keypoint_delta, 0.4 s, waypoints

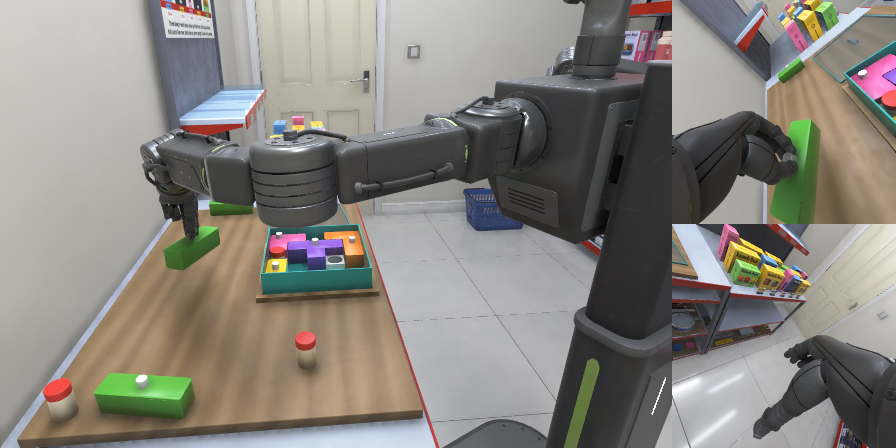R 517 248 1195, 0 100 0, -49 0 87, 81, tips 13 -10 103, 18 89 104, 3 90 105, -11 90 102, -24 88 86. L -288 341 754, -1 100 0, 35 0 -93, 6, tips 13 -29 104, 21 -47 105, 5 -49 105, -8 -34 48, -18 -35 43. Base. Camera 490, -1 40 92, 100 2 0

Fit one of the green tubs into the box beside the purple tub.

R500500500t500500500 L614500516491500504515500494t501486495i498507497m499508497r499499499l500501500 B500500500
